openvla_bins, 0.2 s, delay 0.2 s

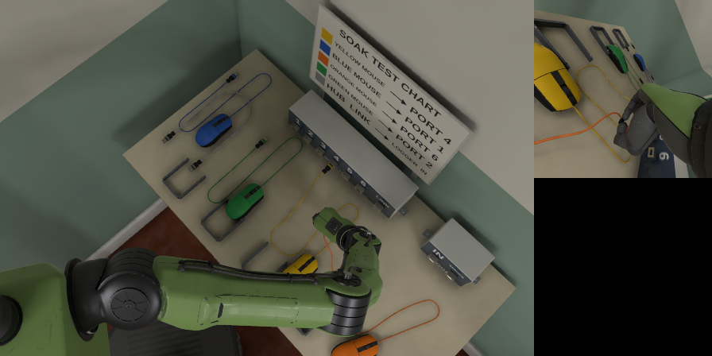R 168 128 1365, 23 9 97, -76 -61 24, 3, tips 19 34 106, 18 57 107, 6 45 63, -10 43 55. Base. Camera 1376, -1 -35 -94

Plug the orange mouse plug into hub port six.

129 130 127 130 128 128 0 128 128 128 128 128 128 128 128 128 128 128 128 130 128 129
